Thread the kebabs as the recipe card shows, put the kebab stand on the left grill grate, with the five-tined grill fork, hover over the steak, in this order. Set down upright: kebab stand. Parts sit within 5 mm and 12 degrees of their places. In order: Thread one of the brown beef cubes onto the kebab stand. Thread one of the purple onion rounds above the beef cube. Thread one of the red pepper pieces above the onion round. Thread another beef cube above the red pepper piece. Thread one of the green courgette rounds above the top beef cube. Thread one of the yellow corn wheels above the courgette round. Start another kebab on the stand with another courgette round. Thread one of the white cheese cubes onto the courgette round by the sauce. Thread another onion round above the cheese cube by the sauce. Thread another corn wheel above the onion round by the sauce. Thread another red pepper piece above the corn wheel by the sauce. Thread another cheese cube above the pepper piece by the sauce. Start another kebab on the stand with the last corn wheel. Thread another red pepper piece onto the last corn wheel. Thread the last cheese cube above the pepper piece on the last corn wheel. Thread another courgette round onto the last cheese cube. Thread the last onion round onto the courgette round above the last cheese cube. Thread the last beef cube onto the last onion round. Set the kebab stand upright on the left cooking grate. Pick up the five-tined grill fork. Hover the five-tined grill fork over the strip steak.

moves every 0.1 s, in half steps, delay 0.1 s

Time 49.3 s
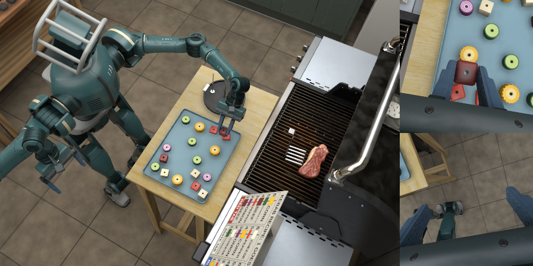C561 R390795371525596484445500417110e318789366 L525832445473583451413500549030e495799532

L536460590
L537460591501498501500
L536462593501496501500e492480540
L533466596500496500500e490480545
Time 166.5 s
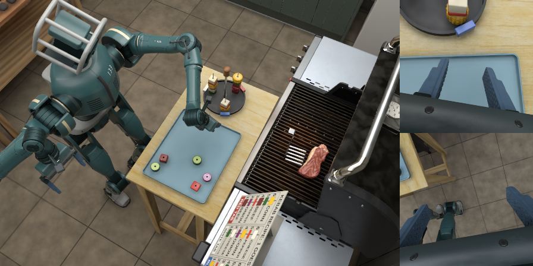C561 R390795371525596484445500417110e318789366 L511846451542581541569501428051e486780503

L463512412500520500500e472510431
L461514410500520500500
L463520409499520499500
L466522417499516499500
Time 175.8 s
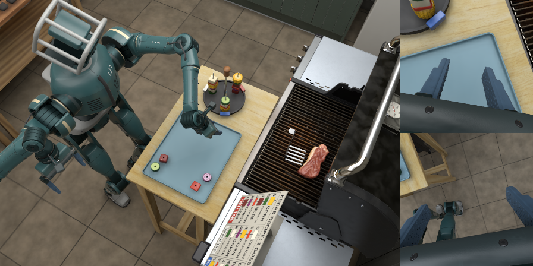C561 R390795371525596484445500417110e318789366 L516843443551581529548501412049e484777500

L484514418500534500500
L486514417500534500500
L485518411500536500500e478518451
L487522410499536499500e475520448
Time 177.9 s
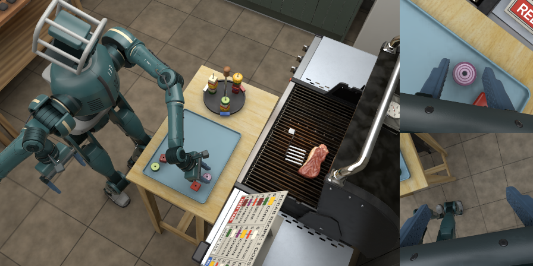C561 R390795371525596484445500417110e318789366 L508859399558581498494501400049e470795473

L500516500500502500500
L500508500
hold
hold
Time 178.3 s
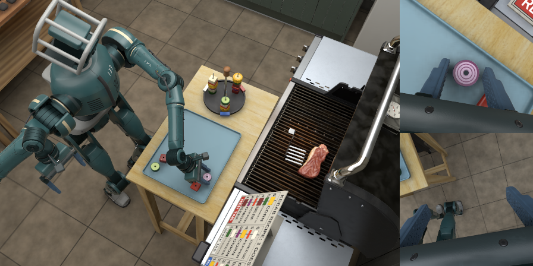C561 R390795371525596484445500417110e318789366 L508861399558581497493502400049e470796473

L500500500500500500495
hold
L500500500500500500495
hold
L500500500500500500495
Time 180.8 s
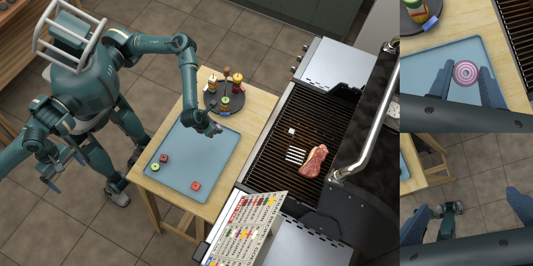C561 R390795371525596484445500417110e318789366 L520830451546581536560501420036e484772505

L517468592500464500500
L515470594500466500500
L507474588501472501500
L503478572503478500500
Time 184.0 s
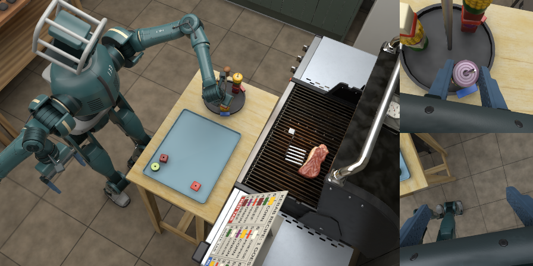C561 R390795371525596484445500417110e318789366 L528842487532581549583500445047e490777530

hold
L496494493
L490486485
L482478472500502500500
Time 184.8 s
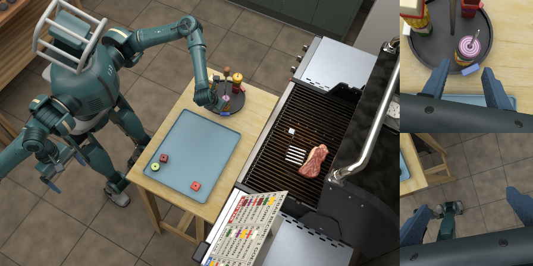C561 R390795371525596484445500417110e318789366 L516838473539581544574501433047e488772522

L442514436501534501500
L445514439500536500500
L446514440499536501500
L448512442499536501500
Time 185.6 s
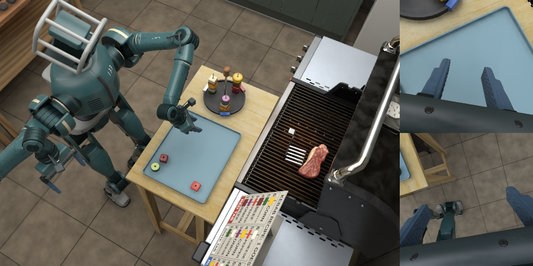C561 R390795371525596484445500417110e318789366 L492844447556581517528501404047e484772506

L448514444500534500500
L448516444500536500500
L445516445500536500500
L439518442500536500500
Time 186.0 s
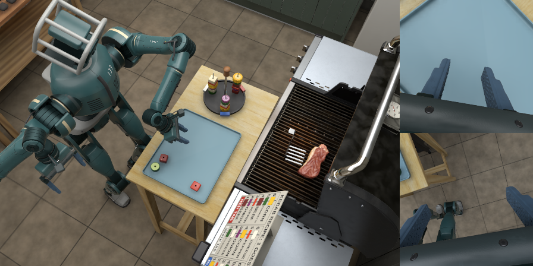C561 R390795371525596484445500417110e318789366 L482847436558581504505502400047e481773497

L438520440500536500500
L439522442499532501500
L442520447499528501500
L452514457500522500500e478504465
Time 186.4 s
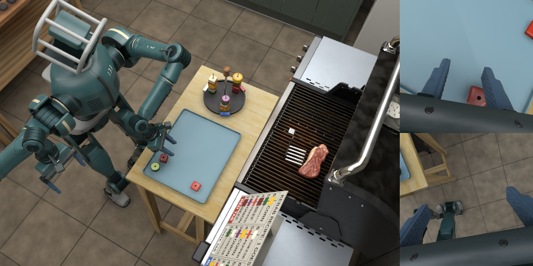C561 R390795371525596484445500417110e318789366 L468852424557582490480502402047e476776487

L465510470500516500500
L480506481
L493504493499504501500
hold
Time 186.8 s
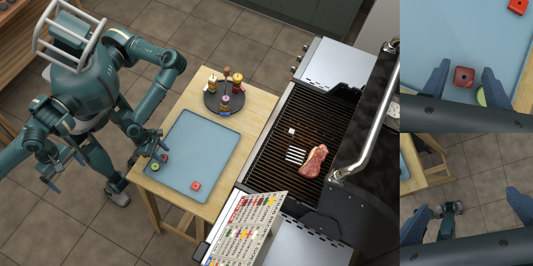C561 R390795371525596484445500417110e318789366 L463853419556582485472502404047e473776483

L501500501500500500500
L500500500
hold
L500504500500498500497
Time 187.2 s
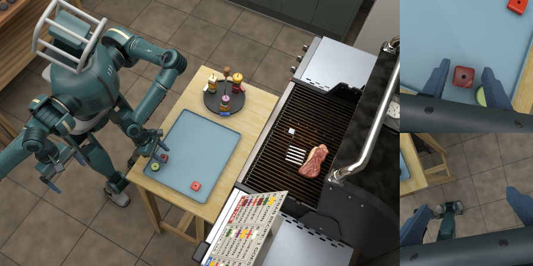C561 R390795371525596484445500417110e318789366 L463853420556582485472502404047e473777483

L500512500
L500518500500498500500
L500522500
L500522500
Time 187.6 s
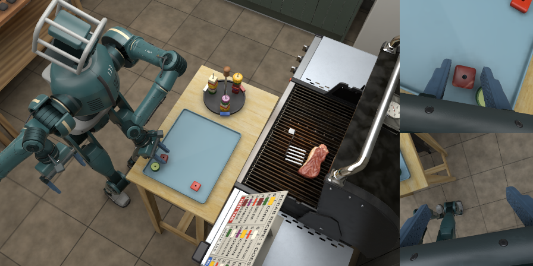C561 R390795371525596484445500417110e318789366 L463858420556582486474502404044e473779482

L500516500
L500510500
hold
hold
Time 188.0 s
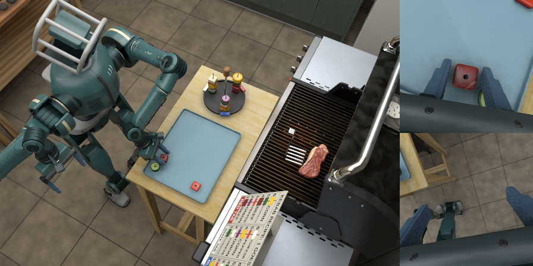C561 R390795371525596484445500417110e318789366 L463859420556582486474502404044e473780481

hold
L500500500500500500495
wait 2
L500500500500500500495
hold
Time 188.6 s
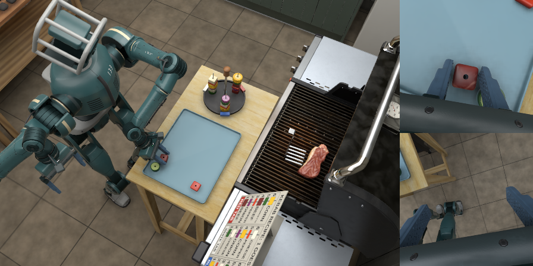C561 R390795371525596484445500417110e318789366 L463859420556582486474502404034e473780481

L500500500500500500495
hold
L500500500500500500495
hold
L500500500500500500495
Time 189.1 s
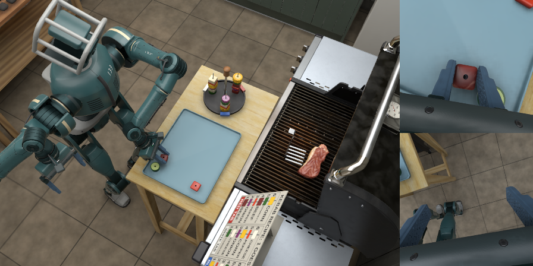C561 R390795371525596484445500417110e318789366 L463859420556582486474501404031e473780481

L500496500500500500504
L499486501
L500472503500498500500
L506458506500496500500
L520454519500490500500
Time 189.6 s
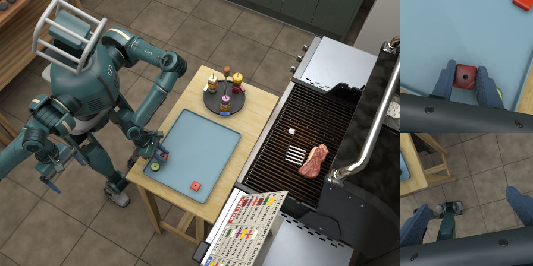C561 R390795371525596484445500417110e318789366 L463854420556582487475501403030e474777483

L539456540500478500500
L552462553500470500500
L556466557500468500500e516476546
L555468558501466499500
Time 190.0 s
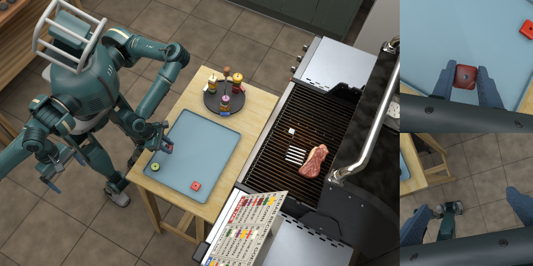C561 R390795371525596484445500417110e318789366 L474845430558582498495501400030e478772492

L552468556501466499500
L549470553500466500500
L549470553500466500500
L549472553500466500500
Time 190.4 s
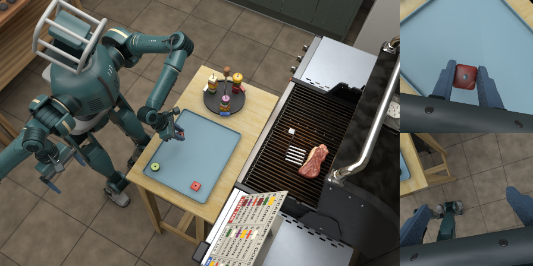C561 R390795371525596484445500417110e318789366 L484839441557581511518501402030e481769502

L546474550500466500500
L546474550501466499500
L546474550501466499500
L546474550500466500500
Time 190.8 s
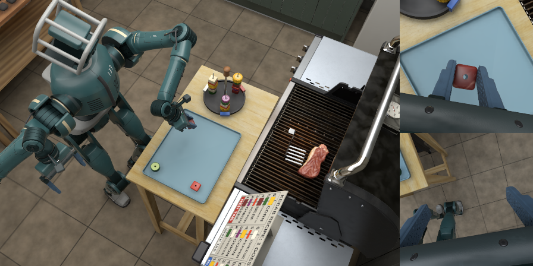C561 R390795371525596484445500417110e318789366 L496832453552581527546501411030e483768510

L549472550500466500500e502490532
L551472551500466500500
L552472553500466500500
L555474555501466499500
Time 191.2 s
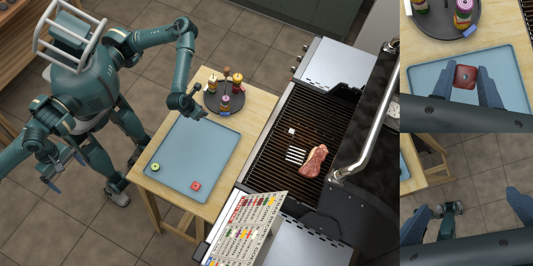C561 R390795371525596484445500417110e318789366 L507826465543581539567501426030e484766517

L559474557501466499500
L559476554500470500500
L552478547500474500500
L540482539501480499500
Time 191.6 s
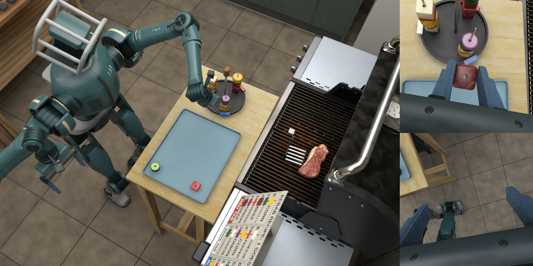C561 R390795371525596484445500417110e318789366 L519821475533581548581501442030e486767523

L529486528501488499500
L519490518500492500500
hold
hold
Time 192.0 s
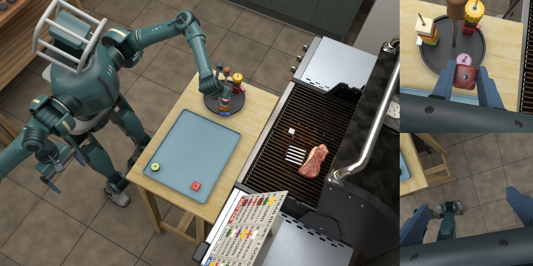C561 R390795371525596484445500417110e318789366 L524818481529581551586501450030e486767525

hold
hold
L507500515
L518500531
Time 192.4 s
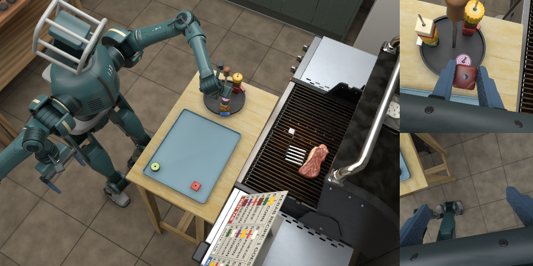C561 R390795371525596484445500417110e318789366 L524818481529581551586501450030e486767526

L521500536
L516502529
L510508518
L504512510
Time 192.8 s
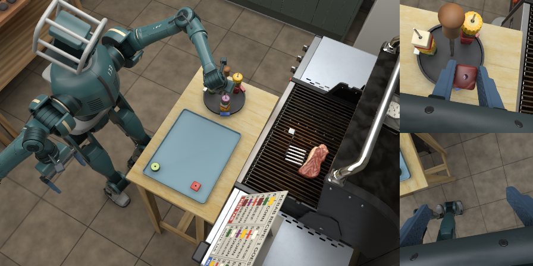C561 R390795371525596484445500417110e319789366 L528819488529581551586501450030e487768531

L501518504
L501526501
L500536500e506508497
L499546499e506510497
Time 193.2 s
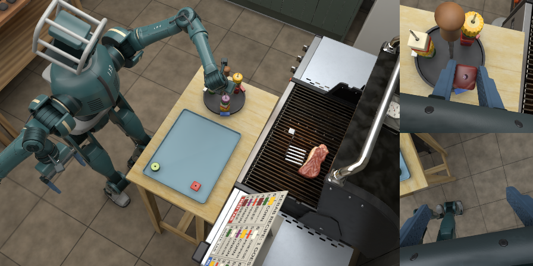C561 R390795371525596484445500417110e318789366 L529825489529581551586501450030e488770531

L499550499
L500550500
L500540500
L500524500
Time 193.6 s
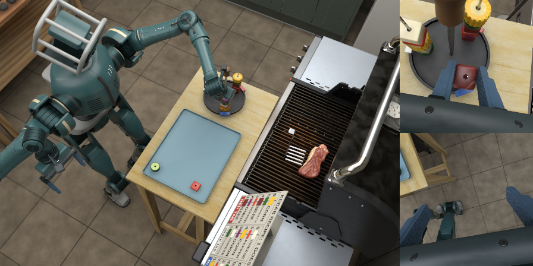C561 R390795371525596484445500417110e318789366 L529835488529581551586501449030e489774530

L500510500
L500502500
hold
L500500500
L500500500500500500526
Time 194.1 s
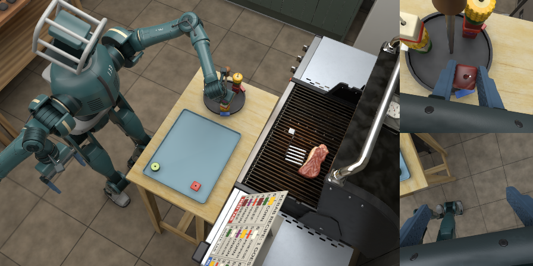C561 R390795371525596484445500417110e318789366 L529837488529581551586501449030e490775530

hold
hold
hold
hold
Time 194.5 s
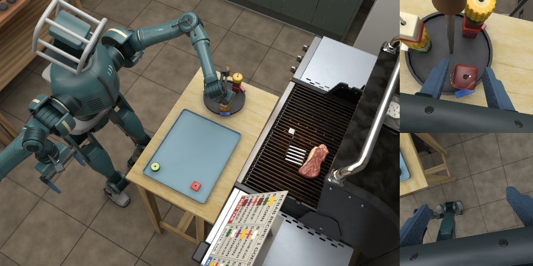C561 R390795371525596484445500417110e318789366 L529837488529581551586501449056e490775530

hold
L499498499
L496490490
L490480482
L484468471501502499500
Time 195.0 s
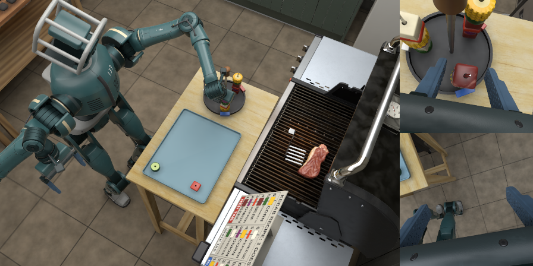C561 R390795371525596484445500417110e318789366 L528835486529581551586501449056e489774529

L481458468506506497500
L480452481513514493500
L482450499515522490500
L488454513517524488500
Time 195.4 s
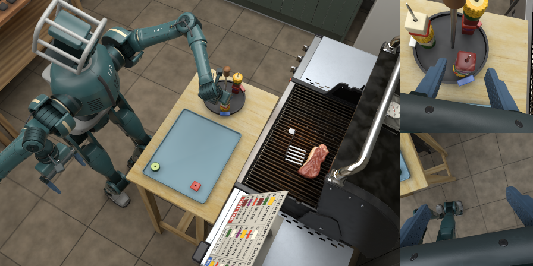C561 R390795371525596484445500417110e318789366 L524826482536577553582501443056e487768526

L491460521518524487500
L493468524517524486500
L495472526517524486500
L496478527515522484500
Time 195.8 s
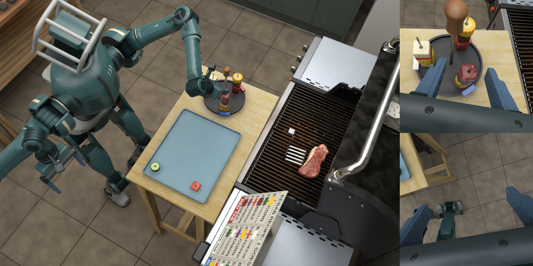C561 R390795371525596484445500417110e318789366 L522817487556563553568501427056e484763531

L496480527515522484500e485480530
L498482528512524484500
L496484530512524484500
L496488527511520486500
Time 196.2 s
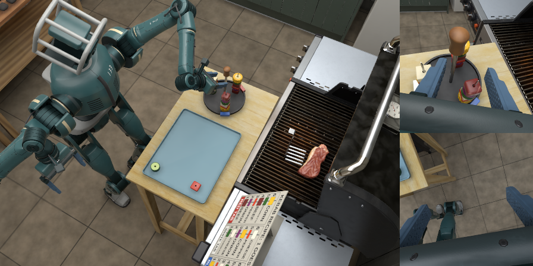C561 R390795371525596484445500417110e318789366 L521813493571552548556501417056e481760539

L496490521508516486500
L496492516505512489500
L496496513504508493500
L499498507
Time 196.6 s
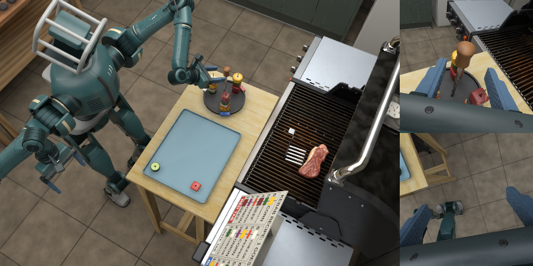C561 R390795371525596484445500417110e318789366 L520811498581542541545501411056e480760545

hold
hold
hold
L514508508
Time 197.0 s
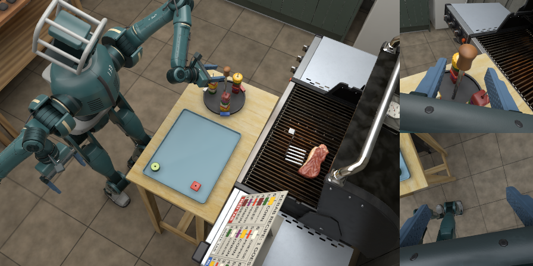C561 R390795371525596484445500417110e318789366 L520811498581541541545501411056e480760545

L530516518
L539520523
L539520520500502500500
L531516516e502508513
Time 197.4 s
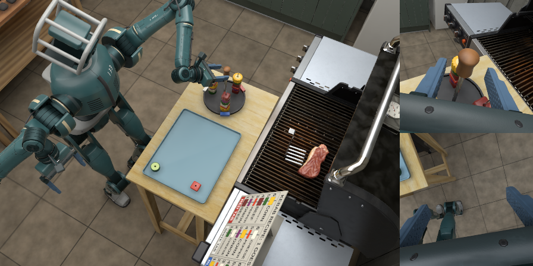C561 R390795371525596484445500417110e318789366 L527814502581542541545501411056e481763549

L520512511
L510506507
L503502503
hold
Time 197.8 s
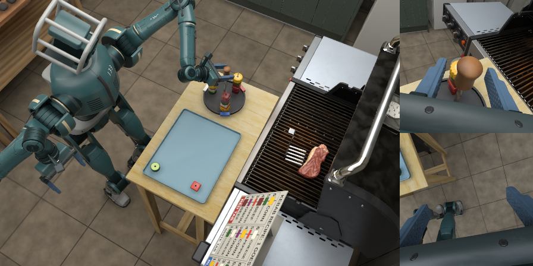C561 R390795371525596484445500417110e318789366 L531817504581542541544501410056e481764551

hold
hold
L500500500500500500460
L500500500500500500460
L500500500500500500460
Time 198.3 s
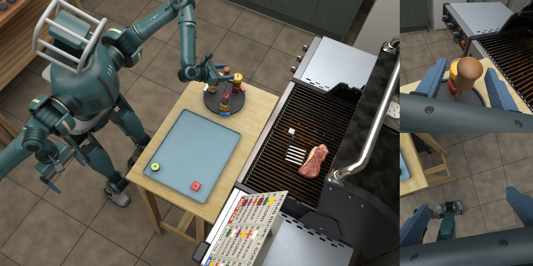C561 R390795371525596484445500417110e318789366 L531816504581542541544501410049e481764551

L500500500500500500460
L500500500500500500464
hold
hold
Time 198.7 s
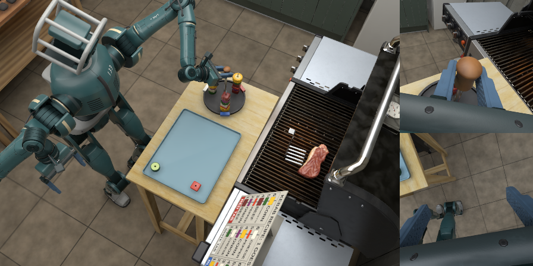C561 R390795371525596484445500417110e318789366 L531816504581542541544501410028e481764551

L500492500
L500484500
L500468500
L499450499
